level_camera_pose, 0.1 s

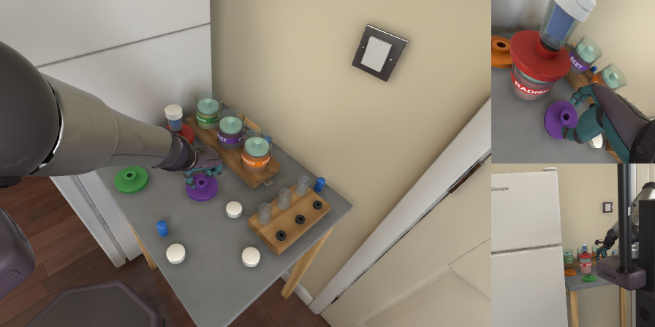R -79 579 464, 0 100 0, 60 0 80, 51, tips 15 14 125, 24 80 125, 6 80 125, -10 40 66, -21 39 60. Camera 630, 5 74 67, 100 -7 0
R480645366500600500560500580051t500500500i500500500m500500500r500500500l500500500

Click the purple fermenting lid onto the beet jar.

R480645366500600500560500580049t500503500i500498500m500498500
